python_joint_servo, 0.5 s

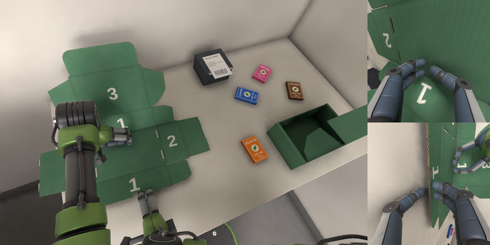R joints -70 -3 86 -12 -78 66, 333 126 26, 80 9 -60, 59 7 80, 15, tips 0 -17 145, 12 16 147, -12 16 147. L joints 0 8 79 -9 -80 -89, 532 167 20, 10 -52 -85, 7 85 -51, 8, tips 0 10 143, 12 -15 147, -12 -15 147. Torso joints 707. Base. Camera 245 84 636, 44 -19 -88, -28 -96 6
right.servo_j([-1.230, -0.054, 1.510, -0.213, -1.359, 1.154])
right.gripper.move(0.015)
right.move_thumb(0.000, -0.017, 0.145)
right.move_index(0.012, 0.016, 0.147)
right.move_middle(-0.012, 0.016, 0.147)
left.servo_j([0.006, 0.132, 1.383, -0.154, -1.399, -1.557])
left.gripper.move(0.008)
left.move_thumb(0.000, 0.010, 0.143)
left.move_index(0.012, -0.015, 0.147)
left.move_middle(-0.012, -0.015, 0.147)
torso.move(0.707)
base.move(0.000, 0.000, 0.000)

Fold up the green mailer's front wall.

right.servo_j([-1.190, -0.039, 1.495, -0.206, -1.351, 1.113])
right.gripper.move(0.016)
right.move_thumb(0.000, -0.017, 0.146)
left.servo_j([0.005, 0.132, 1.343, -0.157, -1.375, -1.553])
left.gripper.move(0.046)
left.move_thumb(0.000, 0.048, 0.150)
torso.move(0.705)
